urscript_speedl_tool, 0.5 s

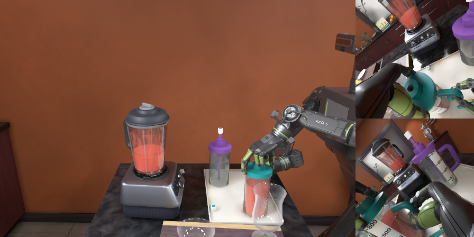R 298 577 1013, -52 17 -84, -85 -1 53, 3, tips 15 34 124, 24 52 125, 7 53 125, -10 43 56, -22 42 51. L 282 500 931, -1 100 0, 99 1 17, 90, tips 17 5 124, 24 -102 126, 6 -99 125, -10 -43 56, -22 -42 51. Base. Camera 1604, 0 31 95, 100 1 0

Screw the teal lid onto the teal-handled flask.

speedl(in_tool([0.000, 0.000, 0.000, 0.00, 0.00, 0.00]), a=5) # right
rq_move(255) # right
set_thumb([0.000, 0.000, 0.000]) # right
set_index([0.000, 0.000, 0.000]) # right
set_middle([0.000, 0.000, 0.000]) # right
set_ring([0.000, 0.000, 0.000]) # right
set_little([0.000, 0.000, 0.000]) # right
speedl(in_tool([-0.005, 0.011, 0.002, -0.01, -0.01, 0.79]), a=5) # left
rq_move(54) # left
set_thumb([-0.003, -0.002, 0.000]) # left
set_index([0.000, 0.000, 0.000]) # left
set_middle([0.000, 0.000, 0.000]) # left
set_ring([0.000, 0.000, 0.000]) # left
set_little([0.000, 0.000, 0.000]) # left
set_base([0.000, 0.000, 0.000])
